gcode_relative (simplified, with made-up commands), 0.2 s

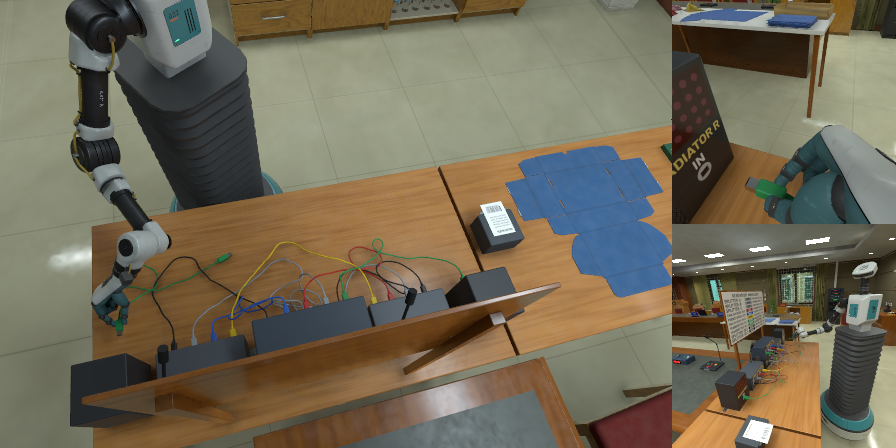R 410 -589 80, 51 -30 -80, -50 -86 0, 3, tips 18 34 124, 17 58 126, 6 45 63, -10 43 56, -22 42 51. Base. Camera 944 -455 1231, -25 38 -89, 72 69 8

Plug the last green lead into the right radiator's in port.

G91 G1 X21.8 Y-17.5 Z-11.9 A-0.2 B0.0 C-1.4 S0.0
